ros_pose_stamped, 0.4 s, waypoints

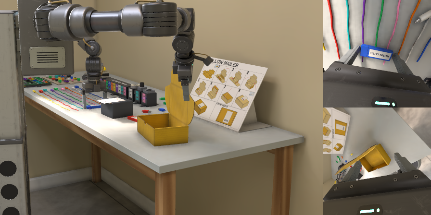R 536 -163 237, 17 41 -90, -25 -86 -44, 96. L 236 587 13, 0 0 -100, 95 30 1, 96. Base. Camera 115 -1924 595, 18 96 -23, 98 -18 1
right_pose: {position: {x: 0.5355, y: -0.1632, z: 0.2366}, orientation: {x: -0.963, y: 0.145, z: -0.057, w: 0.220}}
right_gripper: {position: 0.0955}
left_pose: {position: {x: 0.2362, y: 0.5869, z: 0.0134}, orientation: {x: 0.593, y: 0.805, z: 0.003, w: 0.001}}
left_gripper: {position: 0.0957}
base: {forward: 0.0000, left: 0.0000, turn_left: 0.000}

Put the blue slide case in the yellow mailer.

right_pose: {position: {x: 0.5356, y: -0.1627, z: 0.2367}, orientation: {x: -0.963, y: 0.145, z: -0.057, w: 0.220}}
left_pose: {position: {x: 0.2356, y: 0.5863, z: 0.0121}, orientation: {x: 0.593, y: 0.805, z: 0.003, w: 0.000}}
left_gripper: {position: 0.0791}
base: {forward: 0.0002, left: 0.0000, turn_left: 0.000}
